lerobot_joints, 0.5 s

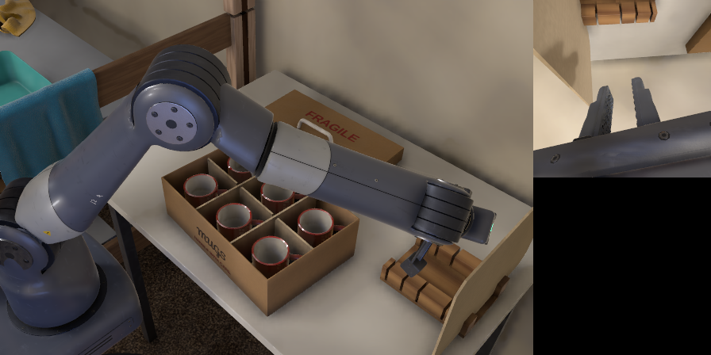R joints 53 50 58 49 57 87, 561 -433 259, 71 11 -69, -25 96 -10, 24. Torso joints 480. Base. Camera -87 -653 914, 52 52 -68, 71 -70 0
{"j1.pos": 53.3, "j2.pos": 50.5, "j3.pos": 58.1, "j4.pos": 49.4, "j5.pos": 57.4, "j6.pos": 86.7, "grip.pos": 22, "t1.pos": 480.1, "forward.pos": 0.0, "left.pos": 0.0, "turn_left.pos": 0.0}

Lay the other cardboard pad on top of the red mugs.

{"j1.pos": 53.4, "j2.pos": 60.1, "j3.pos": 44.2, "j4.pos": 50.3, "j5.pos": 52.8, "j6.pos": 103.1, "grip.pos": 22, "t1.pos": 480.2, "forward.pos": 0.0, "left.pos": 0.0, "turn_left.pos": 0.0}
